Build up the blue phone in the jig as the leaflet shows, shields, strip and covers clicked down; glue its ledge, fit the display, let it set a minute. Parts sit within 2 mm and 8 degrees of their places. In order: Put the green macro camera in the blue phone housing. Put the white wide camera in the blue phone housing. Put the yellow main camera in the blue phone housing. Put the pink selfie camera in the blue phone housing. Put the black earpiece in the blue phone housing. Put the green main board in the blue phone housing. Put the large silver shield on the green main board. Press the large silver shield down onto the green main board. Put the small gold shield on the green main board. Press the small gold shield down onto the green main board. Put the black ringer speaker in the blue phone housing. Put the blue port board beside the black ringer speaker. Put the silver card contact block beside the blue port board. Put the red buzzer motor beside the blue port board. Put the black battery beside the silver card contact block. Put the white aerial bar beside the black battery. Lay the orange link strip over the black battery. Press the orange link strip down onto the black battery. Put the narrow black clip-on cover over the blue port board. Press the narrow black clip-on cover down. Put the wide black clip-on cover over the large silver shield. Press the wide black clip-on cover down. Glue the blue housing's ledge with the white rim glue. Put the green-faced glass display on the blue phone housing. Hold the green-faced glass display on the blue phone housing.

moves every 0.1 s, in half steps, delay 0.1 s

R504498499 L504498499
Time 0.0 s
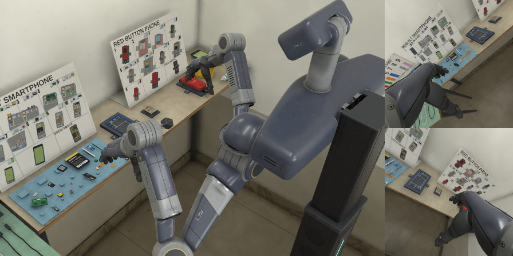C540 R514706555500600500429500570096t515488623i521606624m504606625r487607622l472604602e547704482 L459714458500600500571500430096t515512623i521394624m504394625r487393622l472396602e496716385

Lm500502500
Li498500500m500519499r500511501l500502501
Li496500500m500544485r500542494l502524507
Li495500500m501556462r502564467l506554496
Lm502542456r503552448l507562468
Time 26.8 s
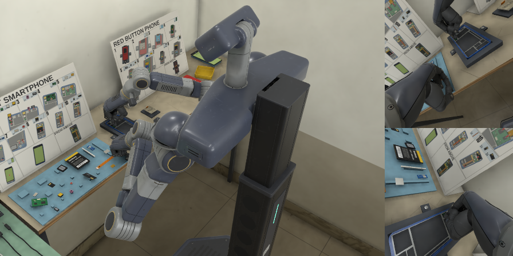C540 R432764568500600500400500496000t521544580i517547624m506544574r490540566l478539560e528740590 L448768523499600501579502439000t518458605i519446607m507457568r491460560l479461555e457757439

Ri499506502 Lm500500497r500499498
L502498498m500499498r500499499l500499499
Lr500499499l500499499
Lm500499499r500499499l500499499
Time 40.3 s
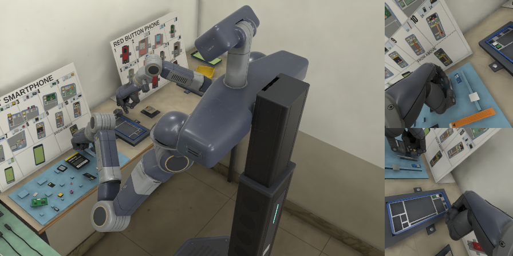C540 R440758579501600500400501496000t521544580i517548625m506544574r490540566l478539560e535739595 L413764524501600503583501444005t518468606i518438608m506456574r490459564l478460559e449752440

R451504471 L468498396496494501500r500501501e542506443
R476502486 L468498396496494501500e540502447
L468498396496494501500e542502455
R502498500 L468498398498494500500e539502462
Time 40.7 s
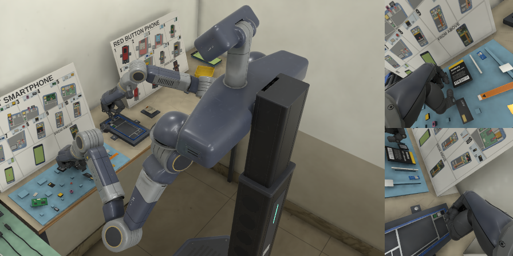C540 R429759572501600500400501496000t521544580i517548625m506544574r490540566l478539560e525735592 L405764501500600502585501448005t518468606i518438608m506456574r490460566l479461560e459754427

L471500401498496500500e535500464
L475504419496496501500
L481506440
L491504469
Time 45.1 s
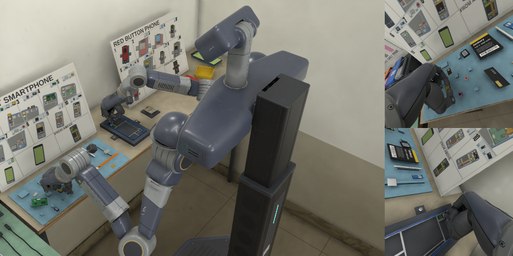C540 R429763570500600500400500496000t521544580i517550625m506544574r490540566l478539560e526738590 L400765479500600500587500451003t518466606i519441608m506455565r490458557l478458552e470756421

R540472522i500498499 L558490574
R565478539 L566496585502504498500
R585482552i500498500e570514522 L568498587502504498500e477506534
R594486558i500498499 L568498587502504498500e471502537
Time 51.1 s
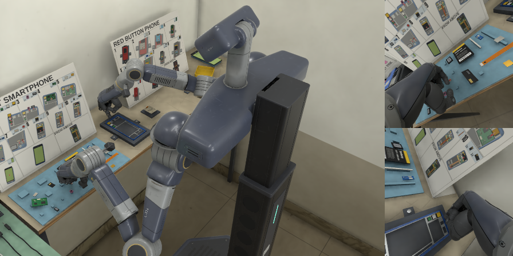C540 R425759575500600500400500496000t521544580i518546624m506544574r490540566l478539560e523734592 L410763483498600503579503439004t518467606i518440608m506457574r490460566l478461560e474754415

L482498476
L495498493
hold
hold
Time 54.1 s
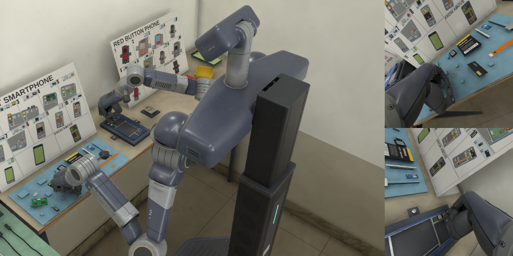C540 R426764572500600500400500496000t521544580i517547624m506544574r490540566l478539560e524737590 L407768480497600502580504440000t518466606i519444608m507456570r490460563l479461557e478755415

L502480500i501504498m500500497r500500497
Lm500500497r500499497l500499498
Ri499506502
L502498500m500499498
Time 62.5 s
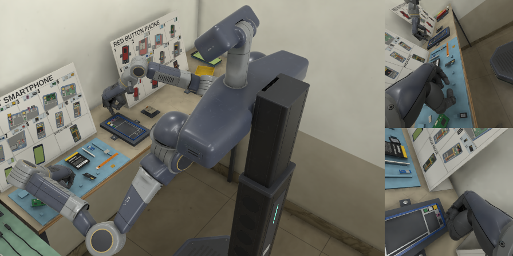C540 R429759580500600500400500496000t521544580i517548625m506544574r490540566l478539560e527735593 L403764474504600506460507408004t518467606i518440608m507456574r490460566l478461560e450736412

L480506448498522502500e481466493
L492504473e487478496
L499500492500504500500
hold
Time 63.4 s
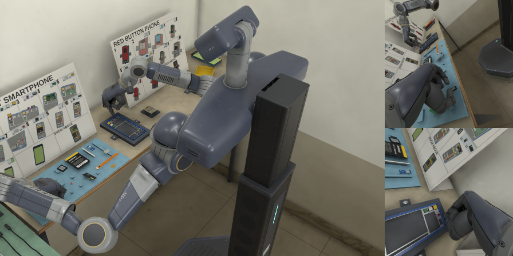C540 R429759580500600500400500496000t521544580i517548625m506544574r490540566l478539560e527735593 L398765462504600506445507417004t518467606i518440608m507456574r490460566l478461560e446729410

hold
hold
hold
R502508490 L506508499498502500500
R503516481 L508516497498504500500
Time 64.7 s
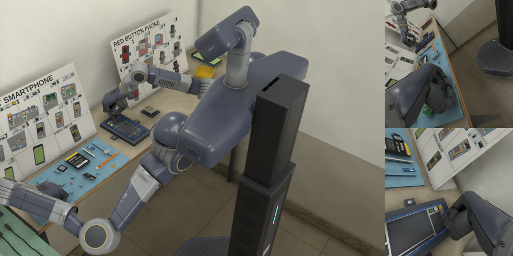C540 R429764578500600500400500496000t521544580i518547624m506544574r490540566l478539560e528738592 L399770462504600505444506417004t518467606i518440608m507456574r490460566l478461560e448731410

Lt500496500i501505500
Li501505499
Lt500501499i500502498
Lt500499498i500504497m500500497r500499498l501499498
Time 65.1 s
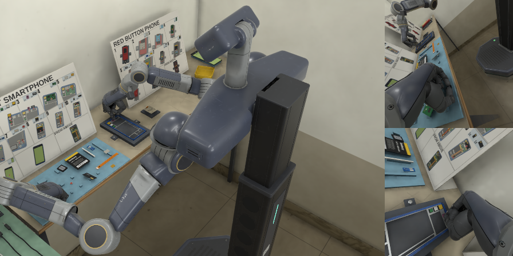C540 R429764578500600500400500496000t521544580i517546624m506544574r490540566l478539560e528738592 L399770462504600505444506417000t518464607i519444609m507456574r490460566l478461560e447731410

Ri499503501 Lt500498498r500500497
L502494500t500496498m500500497l501499497
L504488499m500500497r500500497
Ri499503501 L504482501m500500497r500500497l500500498
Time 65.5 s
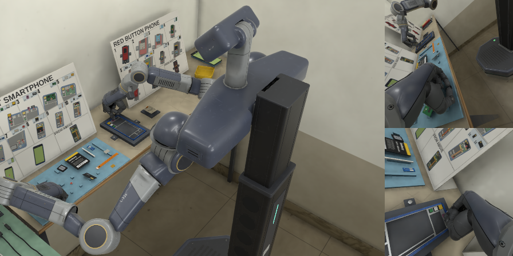C540 R429764578500600500400500496000t521544580i517547624m506544574r490540566l478539560e528738592 L399770462504600505444506417000t518465606i519445607m507456571r490460563l479460557e447731410

Ri499503501 L502480502m500500497l500500498
Li501503499m500500497r500500497l500500498
Ri499504501
L502498500m500500497r500499498l500499498
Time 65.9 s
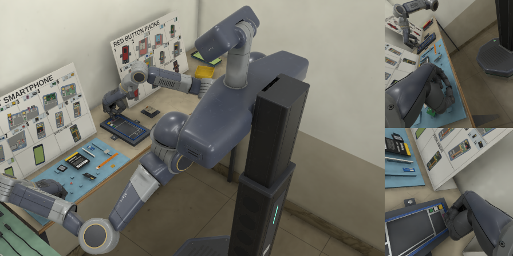C540 R429764578500600500400500496000t521544580i517547624m506544574r490540566l478539560e528738592 L399767462504600505444506417000t518465606i519445607m507456567r490460560l479460555e447730410

hold
hold
R502490502i499505501 L510488523500490500500i500504498m500499500r500499499
R507480503 L518478550500478500500e508508499
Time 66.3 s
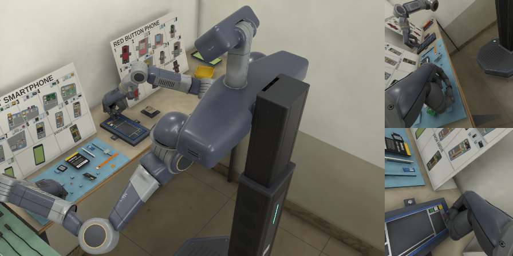C540 R429764578500600500400500496000t521544580i517547624m506544574r490540566l478539560e528737592 L399767462504600505445506417000t518465606i519445608m507456564r490459558l478459553e447731410

R522472509i499503501e512490514 L527482573500470500500e512518502
R544474520i500501501 L534492588500466500500e514528510
R570478532 L537496595500464498500e513532516
R587482539i500499500 L535496596500462498500e509530521
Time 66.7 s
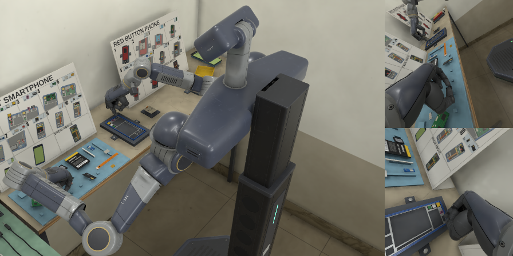C540 R433759580500600500400500496000t521544580i517549625m506544574r490540566l478539560e531737594 L404764476503600505462505408000t517465606i519445608m507455565r490458558l478459553e450734410

R594486544i500499500 L533498596502462500500e506528523
R596486544 L533500596502462500500e500524524
R596486544 L533498596502462498500
R596486544 L533498596500462498500
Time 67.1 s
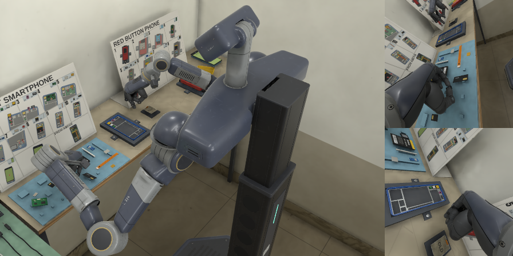C540 R452756589499600500400499496000t521544580i517548625m506544574r490540566l478539560e547741596 L410764497503600505489506401000t517465606i519445608m507455565r490458558l478459553e451740415

R596486544 L531498596500462500500
R592488542 L529500599502462500500
R574490535e551504492 L529500597502462500500
R552492524e536498496 L527500597502462498500
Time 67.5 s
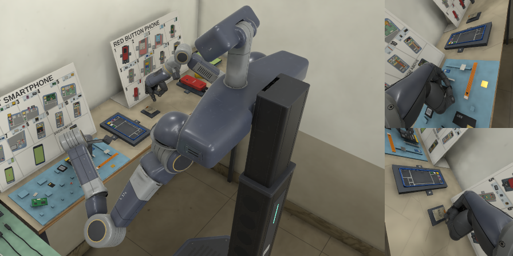C540 R473753598499600500400499496000t521544580i517548625m506544574r490540566l478539560e562745594 L417764519502600506518505402000t517465606i519445608m507455565r490458558l478459553e447743424

R528496512 L525500597502462498500
L523500596502462500500
L523500596502462500500e470494594
L521498598502460500500e474486603
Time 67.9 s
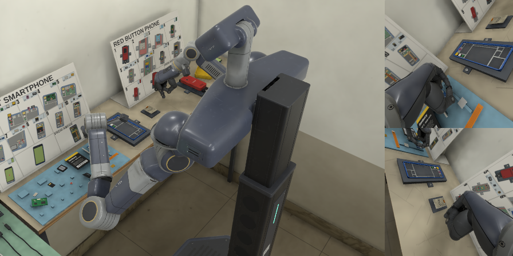C540 R480752602500600500400500496000t521544580i517548625m506544574r490540566l478539560e567745593 L422764540502600507544506411000t517465606i519445608m507455565r490458558l478459553e440744441

L521498598502460500500e481484610
L523498598500462500500e491480615
L521498596500462500500e500476617
R502498498 L521498594502462500500e510472614
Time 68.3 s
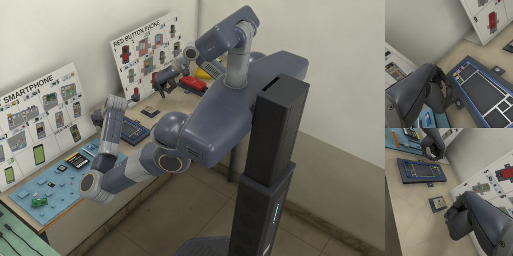C540 R479752602500600500400500496000t521544580i517548625m506544574r490540566l478539560e567745593 L427764562501600508568505427000t517465606i519445608m507455565r490458558l478459553e436740464

L518500578502468500500
R502498498 L513500557502476500500
L506506527
L501510506
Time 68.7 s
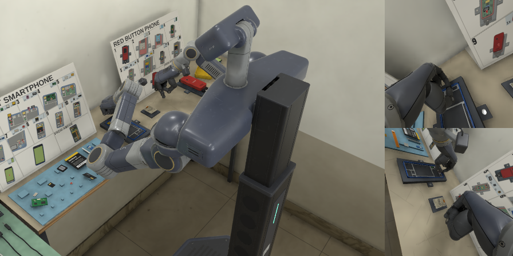C540 R480752602500600500400500496000t521544580i517548625m506544574r490540566l478539560e567745593 L431764580499600509583505445000t517465606i519445608m507455565r490458558l478459553e439735485

L499512496
L499510496
hold
hold
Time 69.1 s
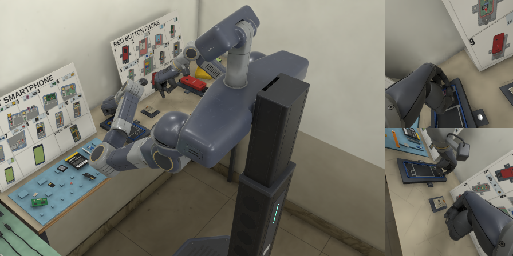C540 R480752602500600500400500496000t521544580i517548625m506544574r490540566l478539560e567746593 L431766581499600509584506446000t517465606i519445608m507455565r490458558l478459553e440736486

hold
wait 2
R499498496 L499498496500498500500
L499498494
R499498496 L499498496500500500500
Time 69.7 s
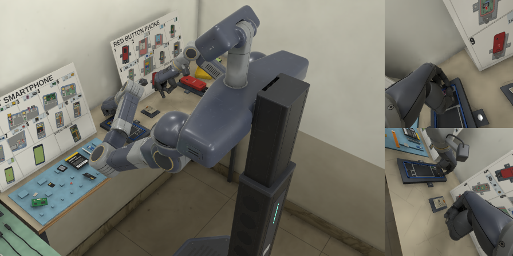C540 R480752602500600500400500496000t521544580i517548625m506544574r490540566l478539560e567746593 L430766581499600509584506446000t517465606i519445608m507455565r490458558l478459553e440736486

hold
hold
L502504498
L502508498
hold
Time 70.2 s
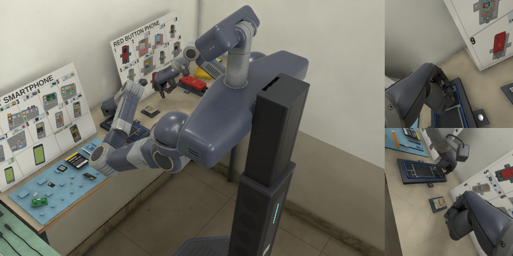C540 R479752601500600500400500496000t521544580i517548625m506544574r490540566l478539560e567745593 L430767581499600509584506446000t517465606i519445608m507455565r490458558l478459553e440736486

Lt501497499i500503499
Lt500499500i500501500
Lt500501500i500499500
Lt500503500i500497500
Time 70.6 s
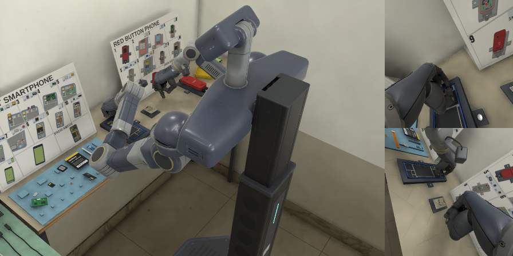C540 R479752601500600500400500496000t521544580i517548625m506544574r490540566l478539560e567745593 L430767581499600509584506446000t518465606i519445608m507455565r490458558l478459553e440736485

Lt500504501i500496500
Lt500501500i499495500m500501503r500500502l500501502
Lt500501500i499495500m500501506l500501504
L500490498m499501507r500501506
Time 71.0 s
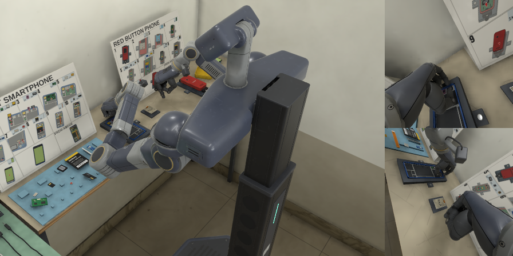C540 R479752601500600500400500496000t521544580i517548625m506544574r490540566l478539560e567745593 L430767581499600509584506446004t517468607i518441608m507455565r490458558l478459553e440736485

R497500496 L501480494t500504500i500496499m499500506l500500503
R480502491 L500480474500496502500t499512500i499489499m500501503r500501505
R461504482 L498488448500490502500t498516501i498484499m500500502r500500502l501500502e491508469
R437506475 L496496422500484502500t497513501i498487500r500500502e492520451
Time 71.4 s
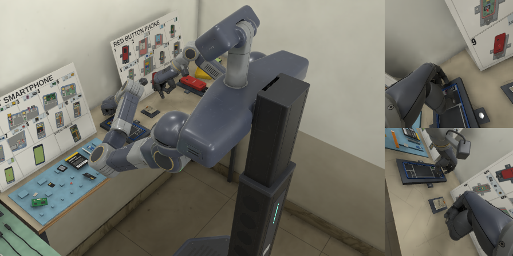C540 R478753601500600500400500496000t521544580i517548625m506544574r490540566l478539560e566745594 L430765579498600509585506447011t517472606i518434608m506457573r490460564l478460557e439736485

R420510468 L493498404500478502500t499507501e499530439
R414512465 L492500396500476502500l500501501e506534432
R414512465 L490498394500476502500e509532430
R412512465 L486500395500476502500e511528429
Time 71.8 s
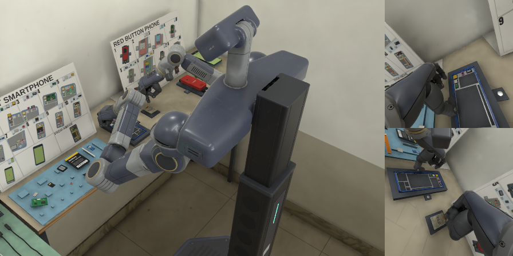C540 R462755595501600500400500496000t521544580i517548625m506544574r490540566l478539560e554742596 L429764560495599510591508460030t515484607i516422607m506457574r490460566l479460559e439742472

R412512467 L478500396498476502500e514526431
R414512467 L466500400498478502500e516522433
R418510470 L457500403498478500500e516518435
R435508476 L451500406496476501500e516512437
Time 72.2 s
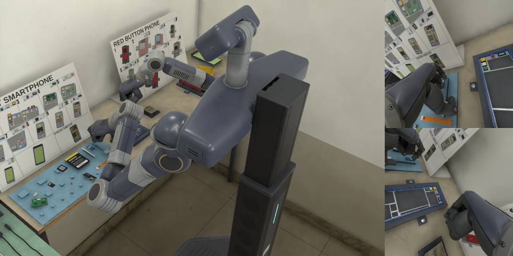C540 R443758588501600500400501496000t521544580i517548625m506544574r490540566l478539560e539738597 L424764538492599509597510477030t516485607i516422607m506457574r490460566l478461559e442748456

R457506482 L449500409498476502500e521510440
R478502491 L452500410499476504500e525510439
L450500411499478504500e526508445
R502498500 L450500411498478502500e525504450
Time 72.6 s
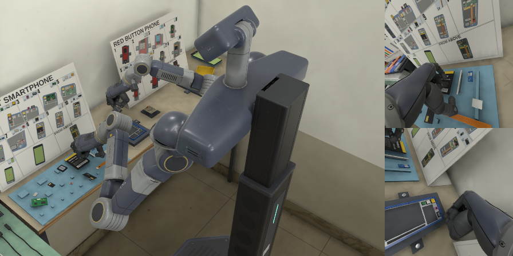C540 R432759584501600500400501496000t521544580i517548625m506544574r490540566l478539560e530735595 L413764517489599507599511494030t516485607i516422607m506457574r490460566l478461559e447751442

L449500409498476502500e525502454
L450498411498476502500e524500458
L448498411498478502500e522500462
L448500411498478502500e523500464
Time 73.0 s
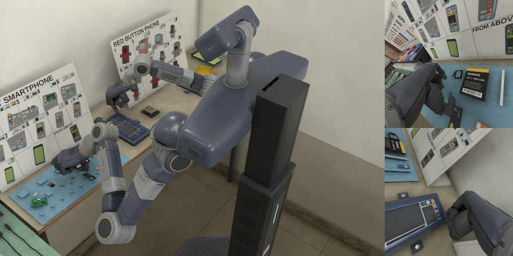C540 R432759584500600500400500496000t521544580i517548625m506544574r490540566l478539560e530735595 L401764498487599504599513511030t516485607i516422607m506457574r490460566l478461559e453752431

L450500411499476504500e519498469
L452498410499476504500e516496471
L453498416498478502500e512494476
L461498431498482502500e507494483
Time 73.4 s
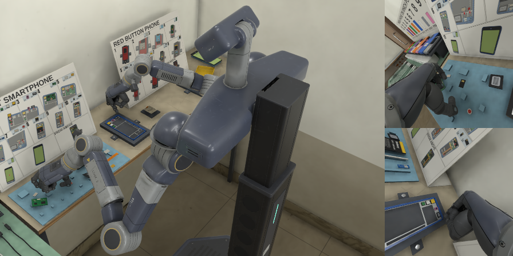C540 R432759584500600500400500496000t521544580i517548625m506544574r490540566l478539560e530735595 L390764478484599501595515528030t516485607i516422607m506457574r490460566l478461559e458752423

L474498451498488502500e504496489
L488498476e501498494
hold
hold
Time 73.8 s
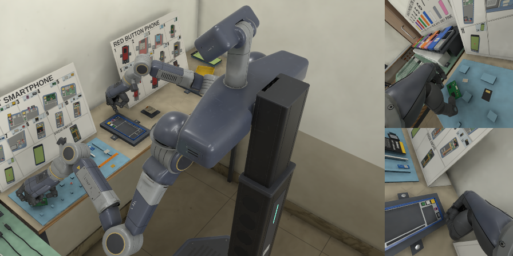C540 R432759584500600500400500496000t521544580i517548625m506544574r490540566l478539560e530735595 L383764467484599499592516536030t516485607i516422607m506457574r490460566l478461559e460751420

hold
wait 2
R504500501 L505500503
hold
hold
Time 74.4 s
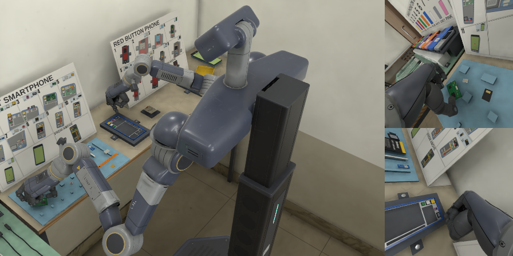C540 R432759584500600500400500496000t521544580i517548625m506544574r490540566l478539560e530735595 L383764467484599498592516536030t516485607i516422607m506457574r490460566l478461559e460751421

R502498500 L502498500
hold
L502498500500498500500
R502506490 L500506502496498501500
R503514481 L499514506492498501500
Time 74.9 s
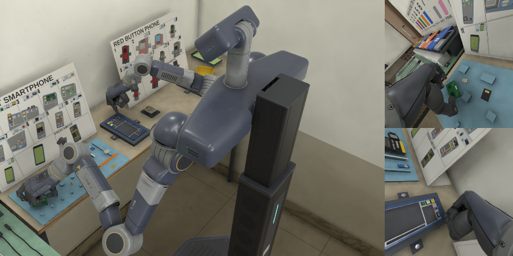C540 R432760584500600500400500496000t521544580i517548625m506544574r490540566l478539560e530735595 L383765468484599498591516537030t516485607i516422607m506457574r490460566l478461559e459751421

R503516483 L499518506
R503514493 L501516504
R502512500 L502512502
R502510502 L502508500
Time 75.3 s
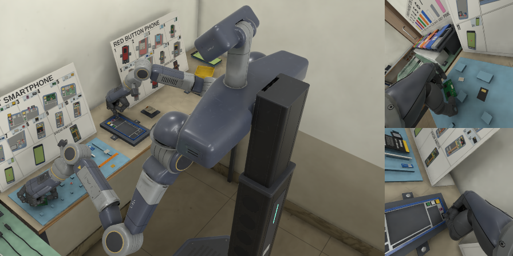C540 R432763581500600500400500496000t521544580i517548625m506544574r490540566l478539560e531738594 L383768469483598495591517537030t516485607i516422607m506457574r490460566l478461559e459752422

L502504500
hold
Lt500498499i500503500
Lt501496499i501505500
hold
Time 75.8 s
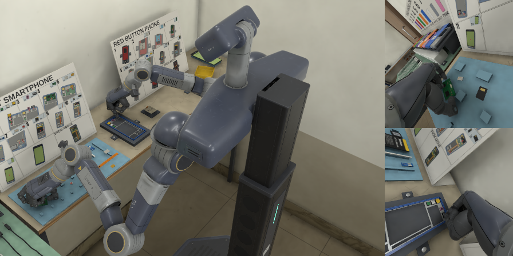C540 R432764582500600500400500496000t521544580i517548625m506544574r490540566l478539560e531738593 L383769469483598495591517537030t516484607i516422608m506457574r490460566l478461559e460752422

Lt501495500i501505500
Lt500498500i500502500
Lt500496499i500504499m500500497r500500497l501499498
hold
